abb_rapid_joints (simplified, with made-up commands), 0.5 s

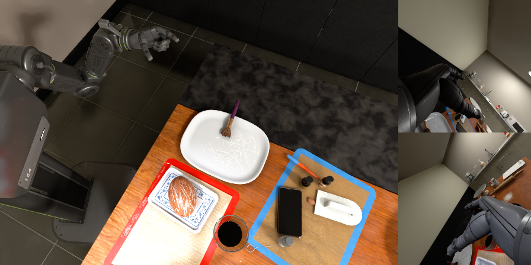R joints -2 44 18 112 -73 39 -136, 505 -297 295, 29 95 9, 96 -29 -3, 81, tips 13 -10 103, 18 89 104, 3 90 105, -11 90 102, -24 88 86. L joints -1 23 31 142 54 -49 81, 451 285 372, 64 -76 10, -75 -65 -12, 52, tips 13 5 104, 13 -83 105, 5 -37 63, -9 -34 56, -18 -32 51. Torso joints 664. Camera 600 -218 924, -5 42 -91, 100 7 -2
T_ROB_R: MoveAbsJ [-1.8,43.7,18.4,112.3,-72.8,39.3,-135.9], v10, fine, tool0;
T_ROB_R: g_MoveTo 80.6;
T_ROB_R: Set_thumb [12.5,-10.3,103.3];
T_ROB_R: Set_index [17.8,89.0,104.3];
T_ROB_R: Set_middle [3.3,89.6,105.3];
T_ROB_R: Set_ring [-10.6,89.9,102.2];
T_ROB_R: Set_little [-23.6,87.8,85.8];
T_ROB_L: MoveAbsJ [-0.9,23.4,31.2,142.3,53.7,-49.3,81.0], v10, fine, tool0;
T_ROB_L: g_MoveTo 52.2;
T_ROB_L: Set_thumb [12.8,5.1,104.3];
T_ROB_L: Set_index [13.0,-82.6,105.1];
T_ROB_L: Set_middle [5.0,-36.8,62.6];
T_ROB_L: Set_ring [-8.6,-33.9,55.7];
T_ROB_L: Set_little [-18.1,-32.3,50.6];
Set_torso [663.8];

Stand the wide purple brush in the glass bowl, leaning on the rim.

T_ROB_L: MoveAbsJ [1.6,36.8,20.4,125.9,67.0,-40.4,56.0], v150, fine, tool0;
T_ROB_L: g_MoveTo 26.2;
T_ROB_L: Set_thumb [12.8,-11.3,104.5];
T_ROB_L: Set_index [13.0,-68.3,105.2];
T_ROB_L: Set_middle [4.8,-36.3,63.2];
T_ROB_L: Set_ring [-8.6,-34.0,55.4];
T_ROB_L: Set_little [-17.4,-32.3,51.2];
